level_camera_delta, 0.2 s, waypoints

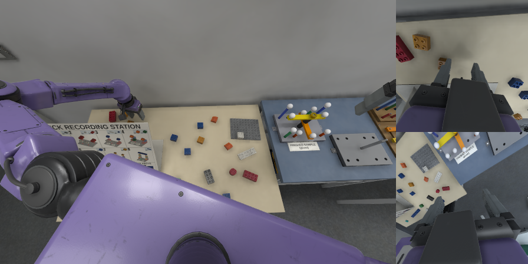R 461 318 201, 0 100 0, 94 0 -34, 94. L -325 696 430, 1 100 0, 98 -1 -20, 50. Base. Head 20 64. Camera 757, 0 90 43, 100 0 0

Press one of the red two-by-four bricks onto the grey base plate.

R500500500500500500500 L425501512500478501500 B500500500 E500500
